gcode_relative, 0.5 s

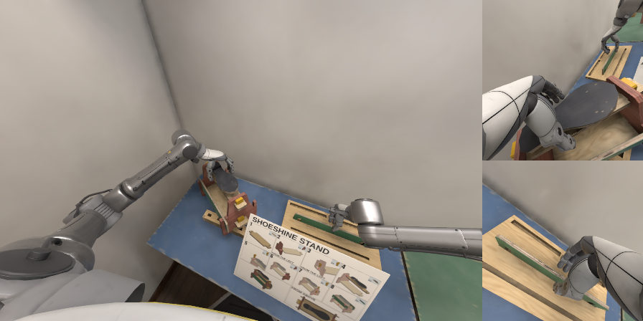R 515 -323 93, -25 5 -97, 95 -20 -26, 30, tips 15 27 134, 25 74 135, 7 73 136, -11 74 131. L 579 201 236, -19 -16 -97, -70 72 2, 83, tips 11 -2 134, 25 -100 135, 6 -101 136, -12 -101 131. Base. Camera 136 16 804, 69 14 -71, 20 -98 0

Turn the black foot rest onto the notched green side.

T1 G91 G1 X0.0 Y0.0 Z0.0 A0.0 B0.0 C0.0 S30.1
T2 G91 G1 X-2.7 Y-1.7 Z-10.7 A0.0 B0.0 C0.0 S77.5
T2 M100 (thumb) 1.0 -4.7 0.3
T2 M100 (index) 0.1 4.1 0.0
T2 M100 (middle) 0.0 2.9 -0.6
T2 M100 (ring) 0.0 3.2 0.0
